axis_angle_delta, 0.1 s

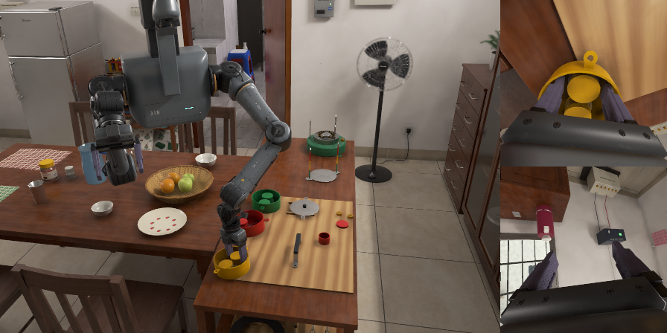R 674 -225 621, 78 0 -62, 0 100 0, 94. L 412 137 50, 5 8 -100, 86 50 8, 64. Base. Camera 1742 -196 1144, -85 26 -46, 31 95 -3

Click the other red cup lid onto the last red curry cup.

right position: 0.0 0.0 0.0
left position: -0.2 -0.2 2.0; rotation: 0.07 -0.99 0.09 0.1
base: 0.0 0.0 0.0
